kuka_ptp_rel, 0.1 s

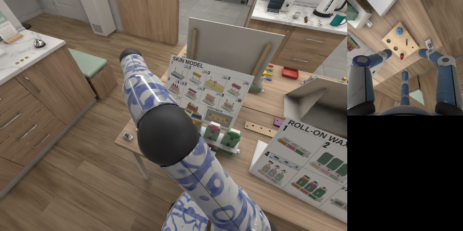R joints -83 41 -39 76 25 71 -67, 334 464 193, 1 -1 -100, -36 93 -1, 66, tips 0 -41 146, 36 21 147, -36 20 147. Torso joints 578. Base. Camera 6 181 732, 53 24 -81, 41 -91 0

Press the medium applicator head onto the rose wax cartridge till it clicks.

PTP_REL {A1 -0.70, A2 2.24, A3 1.03, A4 -1.69, A5 0.58, A6 -0.67, A7 1.97}
GRIP(66.2)
